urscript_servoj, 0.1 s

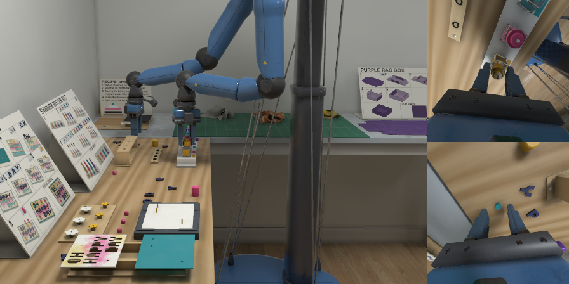R joints 5 24 56 0 -79 4, 564 -262 46, 0 0 -100, 17 99 0, 40. L joints -27 -12 107 0 -95 131, 332 88 86, 0 0 -100, -97 -25 0, 34. Torso joints 816. Base. Camera 250 1959 536, -1 -97 -23, -100 1 1
servoj([0.0958, 0.4150, 0.9749, 0.0008, -1.3865, 0.0707]) # right
rq_move(146) # right
servoj([-0.4675, -0.2040, 1.8667, 0.0016, -1.6613, 2.2933]) # left
rq_move(162) # left
set_torso([0.816])
set_base([0.000, 0.000, 0.0000])

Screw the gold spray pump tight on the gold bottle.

servoj([-0.4679, -0.2041, 1.8691, 0.0009, -1.6631, 2.7996]) # left
set_base([0.000, 0.000, -0.0002])
